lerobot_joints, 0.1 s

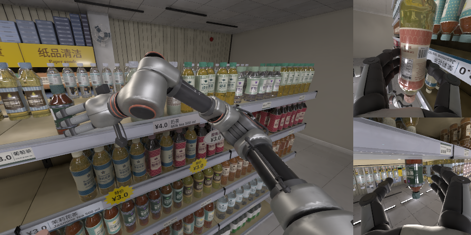R joints 97 29 -57 110 -121 72 135, 580 8 1511, 76 55 -34, -58 81 1, 85, tips 0 -52 145, 23 51 147, 0 51 146, -23 51 146. L joints 13 60 -44 114 -36 26 -7, 486 153 1145, 36 -92 -16, 93 37 0, 49, tips 0 36 145, 23 -30 146, 0 -31 146, -23 -32 146. Torso joints 879. Base. Camera 133 -44 1649, 83 -44 -35, -47 -88 0
{"right_j1.pos": 96.5, "right_j2.pos": 29.4, "right_j3.pos": -56.6, "right_j4.pos": 110.0, "right_j5.pos": -121.1, "right_j6.pos": 72.0, "right_j7.pos": 135.5, "right_grip.pos": 68, "right_thumb_x.pos": 0.0, "right_thumb_y.pos": -52.4, "right_thumb_z.pos": 144.8, "right_index_x.pos": 23.0, "right_index_y.pos": 51.0, "right_index_z.pos": 146.8, "right_middle_x.pos": 0.0, "right_middle_y.pos": 50.5, "right_middle_z.pos": 146.5, "right_ring_x.pos": -23.0, "right_ring_y.pos": 50.8, "right_ring_z.pos": 146.3, "left_j1.pos": 13.1, "left_j2.pos": 60.2, "left_j3.pos": -44.0, "left_j4.pos": 113.6, "left_j5.pos": -36.4, "left_j6.pos": 25.5, "left_j7.pos": -6.9, "left_grip.pos": 39, "left_thumb_x.pos": 0.0, "left_thumb_y.pos": 35.8, "left_thumb_z.pos": 144.6, "left_index_x.pos": 23.0, "left_index_y.pos": -30.4, "left_index_z.pos": 146.5, "left_middle_x.pos": 0.0, "left_middle_y.pos": -30.8, "left_middle_z.pos": 146.5, "left_ring_x.pos": -23.0, "left_ring_y.pos": -31.7, "left_ring_z.pos": 146.5, "t1.pos": 878.7, "forward.pos": 0.0, "left.pos": 0.0, "turn_left.pos": 0.0}

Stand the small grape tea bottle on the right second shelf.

{"right_j1.pos": 96.1, "right_j2.pos": 26.5, "right_j3.pos": -57.5, "right_j4.pos": 105.5, "right_j5.pos": -122.6, "right_j6.pos": 70.5, "right_j7.pos": 133.7, "right_grip.pos": 58, "right_thumb_x.pos": 0.0, "right_thumb_y.pos": -46.5, "right_thumb_z.pos": 144.8, "right_index_x.pos": 23.0, "right_index_y.pos": 46.0, "right_index_z.pos": 146.8, "right_middle_x.pos": 0.0, "right_middle_y.pos": 45.4, "right_middle_z.pos": 146.5, "right_ring_x.pos": -23.0, "right_ring_y.pos": 44.8, "right_ring_z.pos": 146.3, "left_j1.pos": 13.1, "left_j2.pos": 60.3, "left_j3.pos": -44.0, "left_j4.pos": 113.6, "left_j5.pos": -36.4, "left_j6.pos": 25.5, "left_j7.pos": -6.9, "left_grip.pos": 27, "left_thumb_x.pos": 0.0, "left_thumb_y.pos": 11.8, "left_thumb_z.pos": 138.0, "left_index_x.pos": 23.0, "left_index_y.pos": -17.3, "left_index_z.pos": 143.7, "left_middle_x.pos": 0.0, "left_middle_y.pos": -17.7, "left_middle_z.pos": 143.7, "left_ring_x.pos": -23.0, "left_ring_y.pos": -18.5, "left_ring_z.pos": 143.5, "t1.pos": 878.9, "forward.pos": 0.0, "left.pos": -0.1, "turn_left.pos": 0.0}
